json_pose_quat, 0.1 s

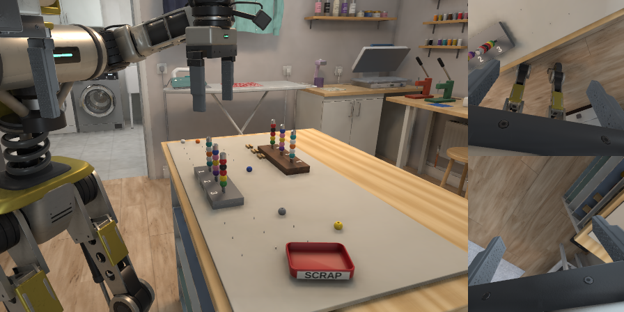R 360 -296 1144, 0 0 -100, 0 100 0, 110. L 439 39 1115, 0 0 -100, 0 -100 0, 110. Base. Camera 689 -497 1213, -35 88 -33, 93 37 0
{"right": {"position": [0.360, -0.296, 1.144], "rotation": [0.001, -0.001, -1.000, 0.000], "gripper": 0.110}, "left": {"position": [0.439, 0.039, 1.115], "rotation": [0.000, 1.000, 0.000, 0.000], "gripper": 0.110}, "base": [0.000, 0.000, 0.000]}

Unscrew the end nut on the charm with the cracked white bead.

{"right": {"position": [0.359, -0.296, 1.145], "rotation": [0.000, -0.001, -1.000, 0.000]}, "base": [0.000, 0.000, 0.125]}
